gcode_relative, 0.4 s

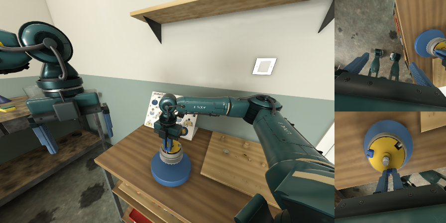R 440 -238 164, 0 2 -100, -87 -50 -1, 13. L 416 23 332, 0 0 -100, 0 -100 0, 110. Base. Head -30 25. Camera 109 -46 517, 78 -45 -42, -50 -87 0

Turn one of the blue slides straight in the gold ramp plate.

T1 G91 G1 X0.7 Y0.2 Z0.2 A0.0 B0.0 C0.0 S8.2
